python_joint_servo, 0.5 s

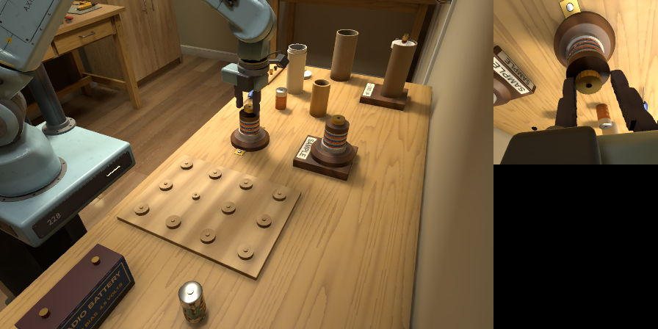R joints -50 37 -21 93 0 61 106, 499 328 101, 1 1 -100, -99 15 0, 37. Torso joints 494. Camera 785 -280 473, -35 69 -63, 90 44 -2
arm.servo_j([-0.881, 0.645, -0.366, 1.618, -0.004, 1.072, 1.847])
arm.gripper.move(0.037)
torso.move(0.494)

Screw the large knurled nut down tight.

arm.servo_j([-0.770, 0.640, -0.179, 1.590, -0.135, 1.065, 1.310])
